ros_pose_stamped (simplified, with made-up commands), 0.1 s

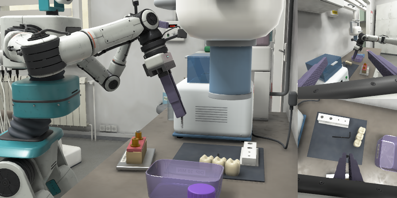R 514 -319 986, 37 -7 -93, -18 -98 0, 9. L 395 174 1230, 35 -93 -7, -93 -35 7, 128. Base. Camera 512 -1358 1203, -8 98 -17, 100 8 -1
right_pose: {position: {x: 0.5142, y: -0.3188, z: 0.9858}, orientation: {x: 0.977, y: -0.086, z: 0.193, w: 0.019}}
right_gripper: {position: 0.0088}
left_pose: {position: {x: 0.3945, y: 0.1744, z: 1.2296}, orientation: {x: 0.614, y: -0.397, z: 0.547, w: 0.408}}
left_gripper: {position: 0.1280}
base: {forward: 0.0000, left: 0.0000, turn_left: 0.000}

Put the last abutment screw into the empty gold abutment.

right_pose: {position: {x: 0.4589, y: -0.3271, z: 0.9869}, orientation: {x: 0.978, y: -0.086, z: 0.187, w: 0.018}}
right_gripper: {position: 0.0004}
left_pose: {position: {x: 0.3943, y: 0.1747, z: 1.2298}, orientation: {x: 0.614, y: -0.396, z: 0.547, w: 0.407}}
